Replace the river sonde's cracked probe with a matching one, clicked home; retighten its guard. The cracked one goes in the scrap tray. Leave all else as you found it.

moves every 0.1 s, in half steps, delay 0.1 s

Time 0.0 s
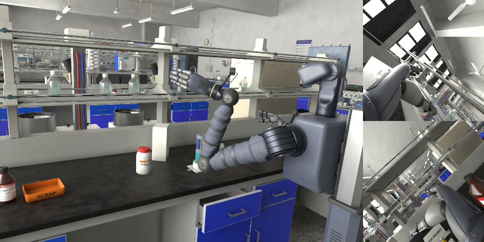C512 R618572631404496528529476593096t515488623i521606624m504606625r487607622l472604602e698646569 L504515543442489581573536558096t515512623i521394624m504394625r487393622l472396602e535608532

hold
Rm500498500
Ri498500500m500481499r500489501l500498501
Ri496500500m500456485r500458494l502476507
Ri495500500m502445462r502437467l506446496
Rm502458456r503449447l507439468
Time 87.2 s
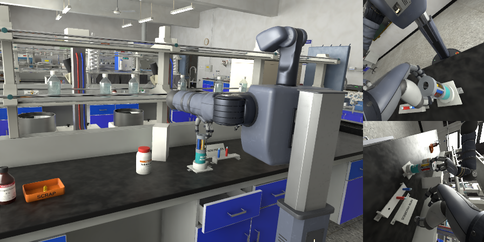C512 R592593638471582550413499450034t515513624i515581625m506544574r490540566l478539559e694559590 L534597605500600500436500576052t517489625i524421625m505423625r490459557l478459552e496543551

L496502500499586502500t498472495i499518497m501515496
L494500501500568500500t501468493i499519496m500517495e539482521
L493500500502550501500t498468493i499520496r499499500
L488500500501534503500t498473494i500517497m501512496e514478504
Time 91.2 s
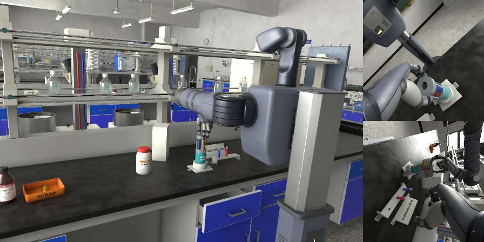C512 R592593638471582550413499450034t515513624i515581625m506544574r490540566l478539559e694559590 L534597605500600499464501593052t515487624i526421625m507420625r490459557l478459551e505540556

Lt499469493i497518497m500516496
R500500500 L502500501l501500500
Lt499487498i499507499m500506498l500500499
L500500500t500501500i500499500m500499500
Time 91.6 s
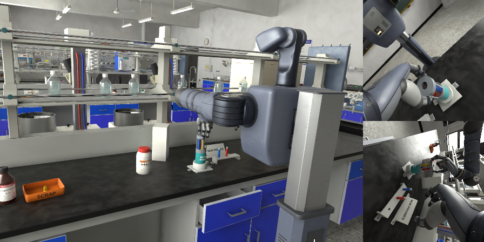C512 R592593638471582550413499450034t515513624i515581625m506544574r490540566l478539559e694560590 L533597604500600499465501594050t514486624i526422626m506421625r489457557l478459552e506540557

Lt500503500i500497500m500497500e496490500
Lt500503500i500496500m500496500
Lt500504500i500496500m500496500
Lt500506500i499493500m500494500r500502503l500500502
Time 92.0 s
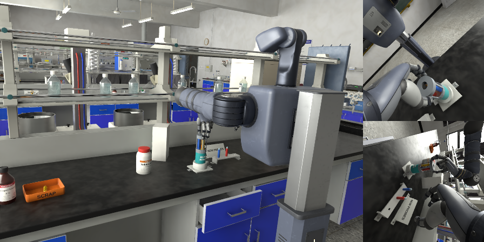C512 R592593638471582550413499450034t515513624i515581625m506544574r490540566l478539559e694559590 L533597605500600499465500594057t515490624i526418626m506417625r489457557l478459551e506540557

Lt500504500i498495500m500496500r500501504l501501503
Lr501502506l501502504
Ll501501505
L500498500t500502500i499498500m500498500r500502503
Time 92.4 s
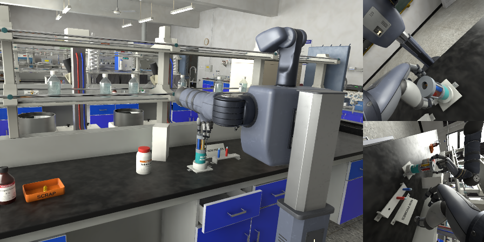C512 R592593638471582550413499450034t515513624i515581625m506544574r490540566l478539559e694560590 L533597605500600500465500594066t515494624i524412626m506413625r490459562l478461555e506540557

L500484500t500506500i500494500m500494500r500500502l500500504
L500466500i500495500r500500502l500500502
L501444491506502502500e483460489
L501428479512506503500r500500501
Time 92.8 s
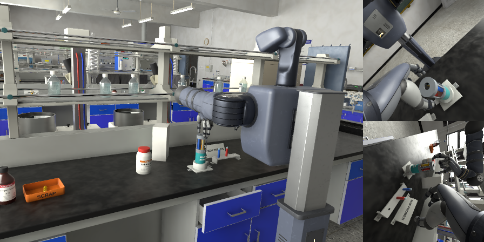C512 R592593638471582550413499450034t515513624i515581625m506544574r490540566l478539559e694560590 L534592605500600500465500594077t515499624i524407626m506407625r490460565l478461559e506538556

L503434466520512506500
L504456453526516507500
L506470447529518507500
L506472447529518507500
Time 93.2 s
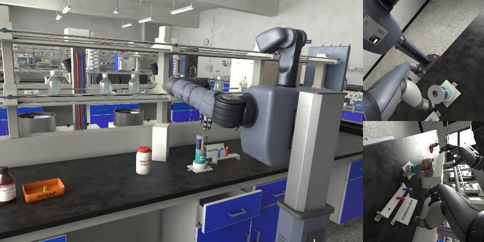C512 R592593638471582550413499450034t515513624i515581625m506544574r490540566l478539559e694560590 L534580597496598517475483595078t515500624i524407626m506407625r490460566l478461559e496528549

L504472446531518508500e452462445
R500500500 L506472447531520508500
L506474447529520507500
L505476448526518507500
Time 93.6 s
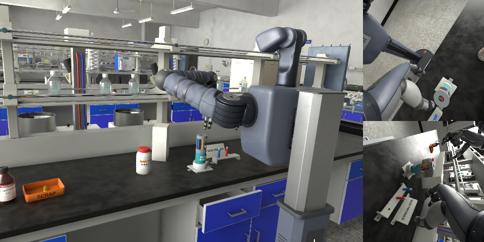C512 R592593638471582550413499450034t515513624i515581625m506544574r490540566l478539559e694560590 L535574587495591540490459591078t515500624i524407626m506407625r490460566l478461559e485520538

L503480459522514507500
L503486473517510504500
L501492487
L500498496502502501500
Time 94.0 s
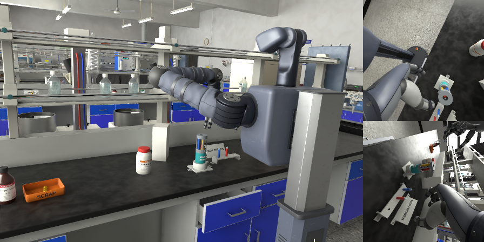C512 R592593638471582550413499450034t515513624i515581625m506544574r490540566l478539559e694560590 L536570579496584554500445584078t515500624i524407626m506407625r490460566l478461559e479517529

L500500500
hold
hold
hold
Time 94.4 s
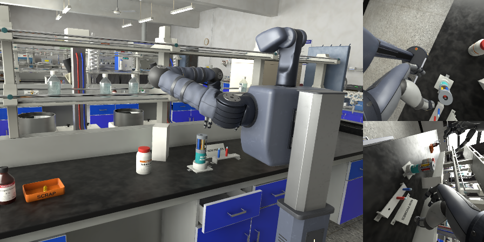C512 R592593638471582550413499450034t515513624i515581625m506544574r490540566l478539559e694560590 L535569579496584555500445584078t515500624i524407626m506407625r490460566l478461559e479517529

hold
hold
hold
hold
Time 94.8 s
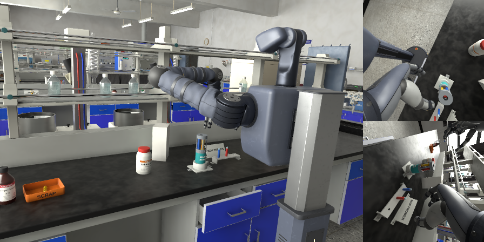C512 R592593638471582550413499450034t515513624i515581625m506544574r490540566l478539559e694560590 L535569579496584554500446584078t515500624i524407626m506407625r490460566l478461559e479517529

hold
hold
hold
hold
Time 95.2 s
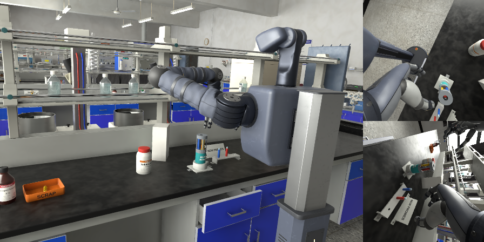C512 R592593638471582550413499450034t515513624i515581625m506544574r490540566l478539559e694560590 L535569579496584554500446584078t515500624i524407626m506407625r490460566l478461559e479517529

done
